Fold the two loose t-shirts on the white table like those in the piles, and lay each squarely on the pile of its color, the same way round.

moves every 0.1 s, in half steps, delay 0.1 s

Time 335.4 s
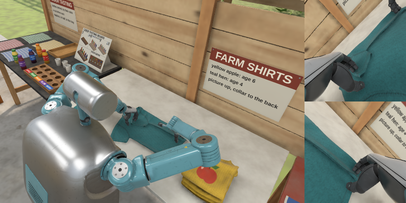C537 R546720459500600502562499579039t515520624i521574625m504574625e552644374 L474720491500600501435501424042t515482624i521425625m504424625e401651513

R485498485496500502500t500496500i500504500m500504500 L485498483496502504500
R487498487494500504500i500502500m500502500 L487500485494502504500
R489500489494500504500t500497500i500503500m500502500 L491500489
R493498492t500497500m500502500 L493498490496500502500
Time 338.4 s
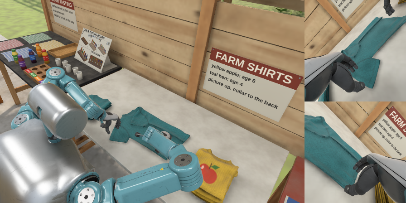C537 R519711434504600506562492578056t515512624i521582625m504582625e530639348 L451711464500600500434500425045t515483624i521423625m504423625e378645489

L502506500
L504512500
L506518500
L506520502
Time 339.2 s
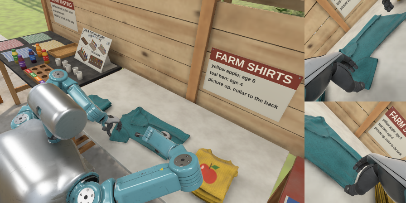C537 R519711434504600506562492578056t515512624i521582625m504582625e530639348 L452717464499600500434499425045t515483624i521423625m504423625e380649489

L506516502
L502512500
hold
L500502500
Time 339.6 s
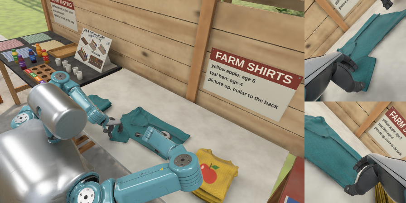C537 R519711434504600506562492578056t515512624i521582625m504582625e530639348 L454720464500600500433500426045t515483624i521423625m504423625e381651490

hold
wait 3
L502500502
hold
hold
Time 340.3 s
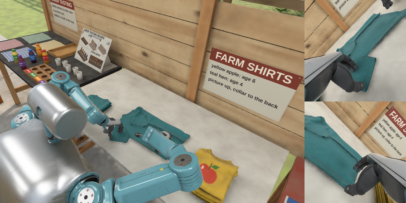C537 R519711434504600506562492578056t515512624i521582625m504582625e530639348 L454721464500600500433500426045t515483624i521423625m504423625e381652490

hold
L500504500
L500510500
L498516500
L498518500
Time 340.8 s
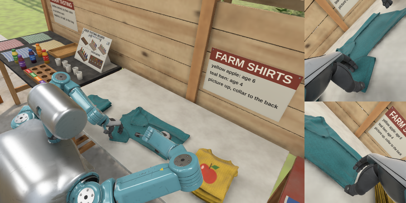C537 R519711434504600506562492578056t515512624i521582625m504582625e530639348 L454722464500600500433500426045t515483624i521423625m504423625e382652490

L500516500
L498514498500500502500
L498512500
L498510500m501499500
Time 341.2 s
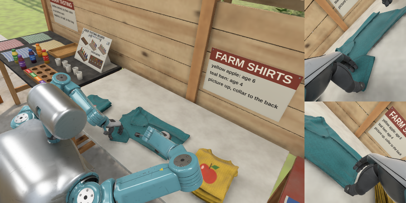C537 R519711434504600506562492578056t515512624i521582625m504582625e530639348 L454723464500600500433500426045t515483624i521424625m504424625e382654490

L498508500
hold
L498506500t501500500
Li500499500m500499501
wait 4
L500506500t500497500i500501500m500501500
L502506502t501489498i500506499m500503499
L502506504t501482497i499511499m500506499
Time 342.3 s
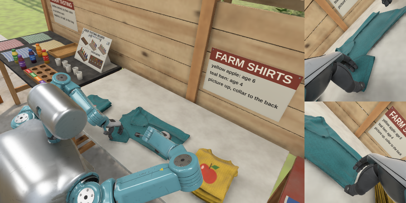C537 R519711434504600506562492578056t515512624i521582625m504582625e530639348 L454723464500600500433500426045t515483624i521423625m504423625e382654490

L502506504t501481496i499512498m500507499
L502506504t501486497i500511498m500507499
L502506504t501490498i500509498m500506499
L502506502i500507499m500505500
